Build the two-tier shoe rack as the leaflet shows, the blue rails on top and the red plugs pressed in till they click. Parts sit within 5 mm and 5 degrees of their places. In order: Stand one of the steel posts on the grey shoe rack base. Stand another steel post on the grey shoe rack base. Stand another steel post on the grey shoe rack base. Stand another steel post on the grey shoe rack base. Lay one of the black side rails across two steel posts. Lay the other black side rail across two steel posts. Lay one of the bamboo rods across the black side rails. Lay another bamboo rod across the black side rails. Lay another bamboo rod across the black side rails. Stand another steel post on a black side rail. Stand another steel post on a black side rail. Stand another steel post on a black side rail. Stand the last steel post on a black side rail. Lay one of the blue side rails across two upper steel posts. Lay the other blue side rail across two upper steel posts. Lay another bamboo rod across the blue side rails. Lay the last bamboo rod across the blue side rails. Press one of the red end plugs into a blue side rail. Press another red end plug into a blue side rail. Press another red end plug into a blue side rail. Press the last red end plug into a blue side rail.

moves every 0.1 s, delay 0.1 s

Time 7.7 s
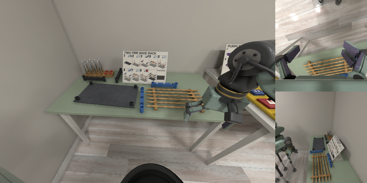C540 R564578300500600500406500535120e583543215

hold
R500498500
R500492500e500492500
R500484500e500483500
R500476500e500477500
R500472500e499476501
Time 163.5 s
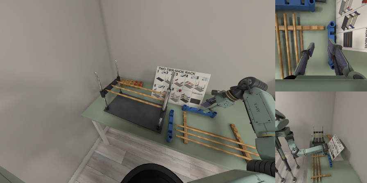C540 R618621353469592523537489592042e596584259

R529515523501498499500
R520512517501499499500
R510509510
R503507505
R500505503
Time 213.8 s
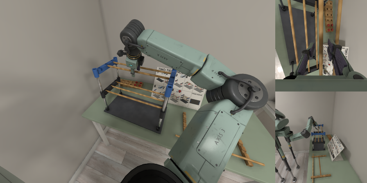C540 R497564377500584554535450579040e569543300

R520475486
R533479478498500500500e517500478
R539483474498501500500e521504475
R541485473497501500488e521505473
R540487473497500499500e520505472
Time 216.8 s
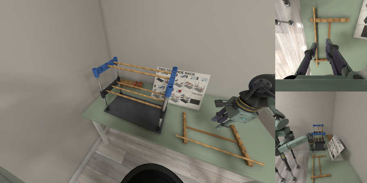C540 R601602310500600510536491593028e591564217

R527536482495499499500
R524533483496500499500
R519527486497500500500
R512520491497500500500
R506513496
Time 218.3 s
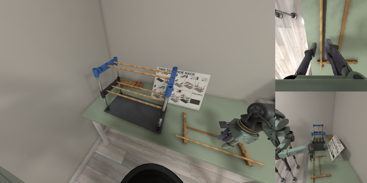C540 R615629301500600500536500593028e591576214

R499540500
R500532500
R500523500
R500516500
R500507500
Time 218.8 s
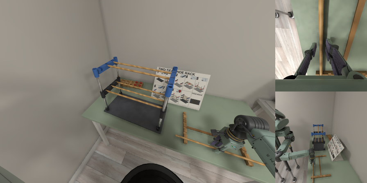C540 R615647301499600500535500593028e591584214

R500502500
hold
R500500500500500500472
hold
hold
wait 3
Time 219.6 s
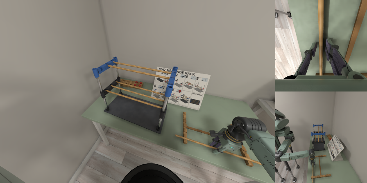C540 R615649301500600500535500593028e591585214

hold
hold
hold
hold
hold
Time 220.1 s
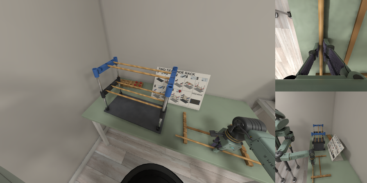C540 R615649301500600500535500593011e591585214

hold
hold
hold
R500487499
R499473498501500500500
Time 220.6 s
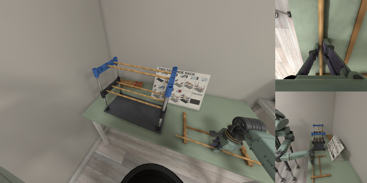C540 R615649301500600500535500594010e591585214

R498460496
R497453495501501500500
R496449495501501500500e497478494
R496448495501501500500e497480495
R496448496502501501500e497479497
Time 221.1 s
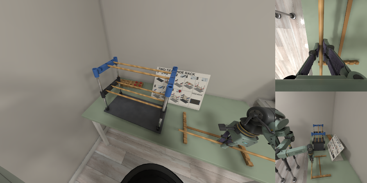C540 R613626299500600502536498593010e590576211

R496448496
R496449497502501500500e494467498
R496449499e491459498
R496448500502501500500e491463500
R496449501503501500500
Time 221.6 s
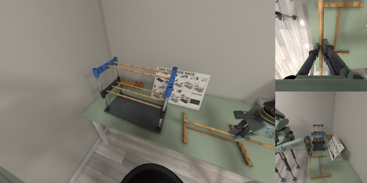C540 R611599297501600505538495592010e587560209

R497451503503501500500
R497451506503501500500
R496450512503501499500
R496451517504502499500
R495456524505502498500
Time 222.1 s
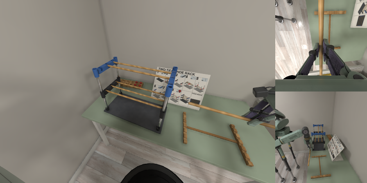C540 R609573301502599511539489591010e584548213

R493461531505502498500e506490528
R490468538505501498500e509496534
R486475542506501498500e508497535
R481482544505502498500e505496533
R477486543505502498500e504496533
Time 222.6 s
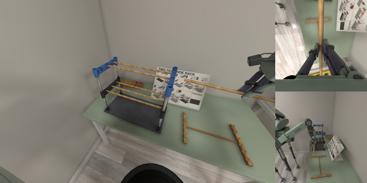C540 R604556319505598520542479589010e587542228

R473490542504501498500
R470491540504500498500
R466492537503500499500
R464492534503500499500
R461493533
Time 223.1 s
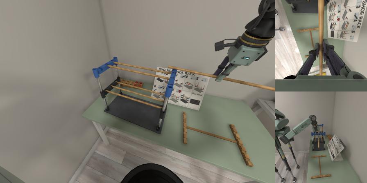C540 R589550340508596526543473586010e587537244

R460493531502500499500
R459494529e493494531
R457494527502500499500e494500535
R455495525
R454496522
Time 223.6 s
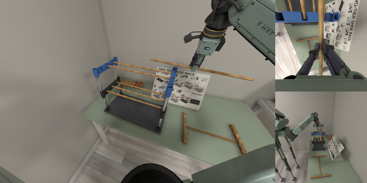C540 R567547355510595528542470586010e583533260

R453496519e489498534
R452497517e489501535
R452500515
R450501513500500499500
R449501509500499499500e484500532
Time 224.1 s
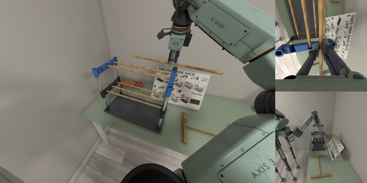C540 R542546365510595528542470586010e576530277

R450503506499499500500e485504532
R450505504
R449506501499499500500
R449507498499499500500
R451509496498499500500e481505528
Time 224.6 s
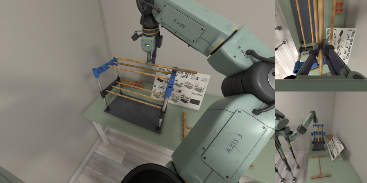C540 R518548367511596527541471586010e566529291

R452510493498499501500e481509529
R456511491498499501500
R464509491498499500500
R474506492
R487504496
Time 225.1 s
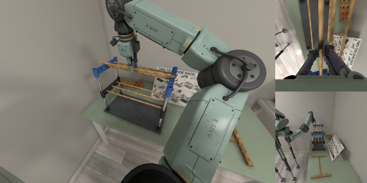C540 R493553363511596524539474588010e556529302

R496501499
R500500500
hold
R500501500
R500505501501499502500
R499511501501499503500
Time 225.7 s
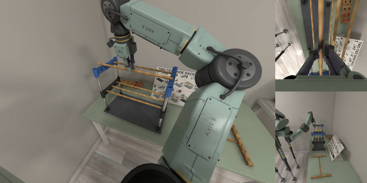C540 R491554362511597524539474588010e555529303

R500513500
R500512499
R501509499
R503508499
R502508499
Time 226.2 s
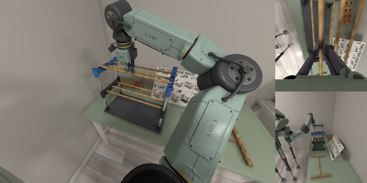C540 R491559363508597525539474588010e558532303

R500509500499500499500
R499509501499500498500
R499508501499501498500
hold
R499501500500500500500
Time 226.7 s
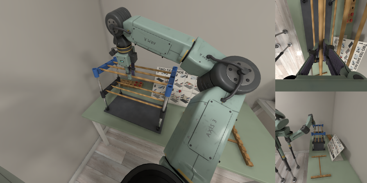C540 R491564363510597524539474588010e558533303

hold
hold
hold
hold
hold
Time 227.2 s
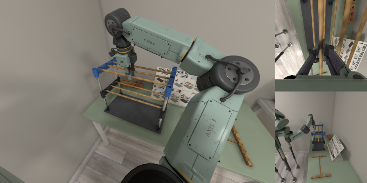C540 R491564363510597524539474588010e558533304

R500501500500500500523
hold
hold
hold
R500500500
hold
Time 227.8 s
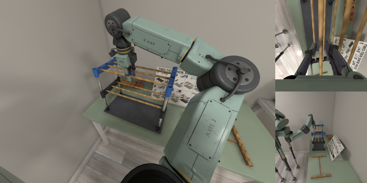C540 R491564363510597524539474588032e558533303

R500494500
R500483500500501500500
R501476501500504503500
R502476504499508506500
R504480508499512508500
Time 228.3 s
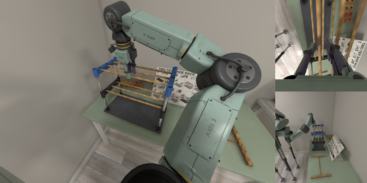C540 R491558363509597524542475587033e557531303

R504482510500513509500
R505484511500513509508
R506484513501512509500
R505488512501510508500
R504491509501508506500
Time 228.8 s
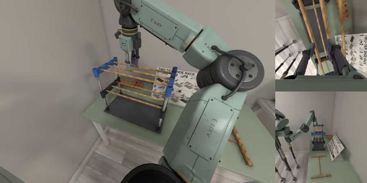C540 R494549368499598522563484576041e556529302

R503495505501506504500
hold
hold
R500500501
hold
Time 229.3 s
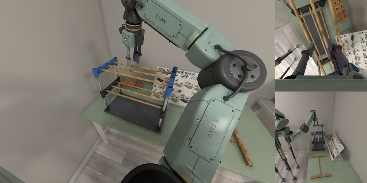C540 R495546370494597523570487570041e557529302

R500500500
B502499500
B509495500
B519489500
B529483501
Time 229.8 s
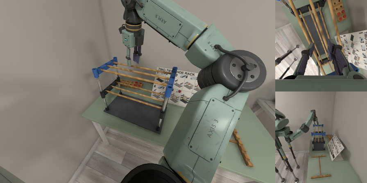C540 R495546371495597524570487570041e557529302

B538478501
B545474501
B551470500
B555468501
B558466501
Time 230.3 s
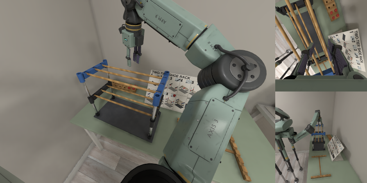C540 R495546371495597523570487570041e557529302

B560465501
B559465501
B556467501
B552469501
B547473501
